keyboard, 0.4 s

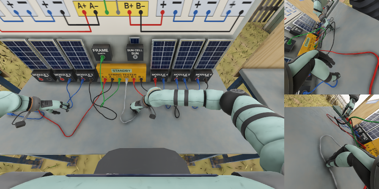R -32 618 304, 0 100 0, -98 0 21, 0, tips 13 36 106, 17 41 105, 6 42 106. L -410 543 274, -6 99 13, -90 0 -43, 26, tips 13 -20 104, 18 -59 105, 4 -59 105. Base. Head 0 54. Camera 632, 0 82 57, 100 0 0

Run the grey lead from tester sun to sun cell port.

R> a5 f1 s55
